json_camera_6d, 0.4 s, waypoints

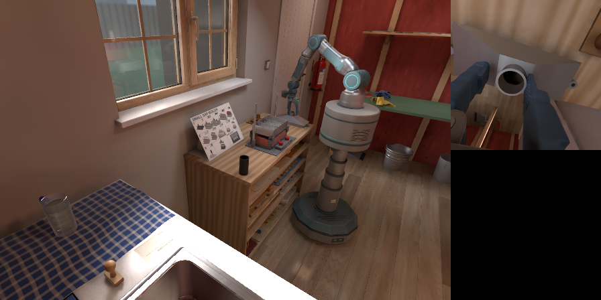R 569 -331 2153, -1 87 49, -79 -30 53, 64. Base. Camera 822, 1 -88 -48
{"arm": {"position": [0.569, -0.331, 2.153], "rotation": [-0.612, 0.378, -0.694, -0.791, -0.304, 0.531], "gripper": 0.064}, "base": [0.000, 0.000, 0.000]}

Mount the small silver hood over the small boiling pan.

{"arm": {"position": [0.569, -0.331, 2.153], "rotation": [-0.612, 0.378, -0.694, -0.791, -0.303, 0.532], "gripper": 0.016}, "base": [0.000, 0.000, 0.000]}
